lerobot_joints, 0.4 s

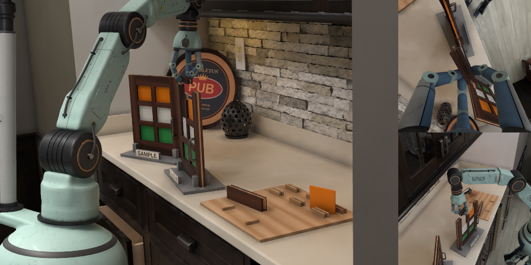R joints -8 27 50 3 101 -89, 528 86 326, -10 5 -99, -12 99 6, 12, tips 0 -12 142, 20 10 147, -8 -2 140. Torso joints 283. Base. Camera -1045 -1320 615, 74 64 -22, 65 -76 -5
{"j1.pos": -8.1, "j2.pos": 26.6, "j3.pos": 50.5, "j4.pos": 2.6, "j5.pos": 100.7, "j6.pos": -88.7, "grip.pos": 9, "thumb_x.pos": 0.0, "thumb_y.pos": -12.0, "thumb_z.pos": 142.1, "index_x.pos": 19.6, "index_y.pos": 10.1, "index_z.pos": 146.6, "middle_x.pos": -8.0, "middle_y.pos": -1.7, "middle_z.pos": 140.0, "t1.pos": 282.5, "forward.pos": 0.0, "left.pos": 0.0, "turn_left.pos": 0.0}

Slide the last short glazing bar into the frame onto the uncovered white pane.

{"j1.pos": -5.8, "j2.pos": 22.4, "j3.pos": 57.9, "j4.pos": 7.5, "j5.pos": 93.7, "j6.pos": -89.7, "grip.pos": 0, "thumb_x.pos": 0.0, "thumb_y.pos": -6.1, "thumb_z.pos": 138.9, "index_x.pos": 0.3, "index_y.pos": -6.7, "index_z.pos": 133.6, "middle_x.pos": 2.9, "middle_y.pos": 2.2, "middle_z.pos": 136.0, "t1.pos": 282.6, "forward.pos": 0.1, "left.pos": -0.2, "turn_left.pos": 0.0}
